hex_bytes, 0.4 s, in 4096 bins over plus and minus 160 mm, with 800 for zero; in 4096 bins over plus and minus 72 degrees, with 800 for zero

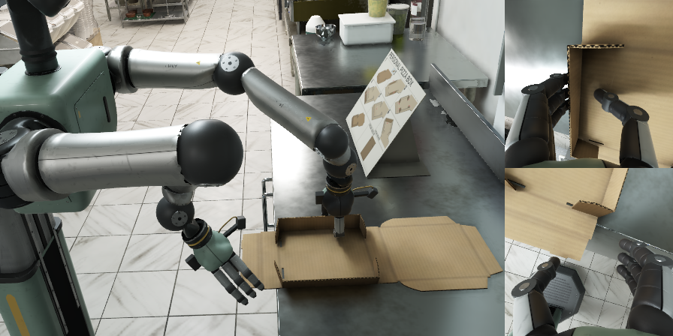R -73 773 843, 51 86 6, 37 -16 -92, 90, tips 0 -55 145, 23 53 147, 0 53 147, -23 53 146. L 164 791 1037, 1 97 23, 1 23 -97, 26, tips 0 17 141, 23 -27 147, 0 -27 147, -23 -27 147. Base. Camera 812, -3 50 86, 100 6 0

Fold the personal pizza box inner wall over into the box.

74579A95475380F74B48B8008008008008008008008008008008008008017F5805800800800C948007F380080080D800800810800800800800800800800
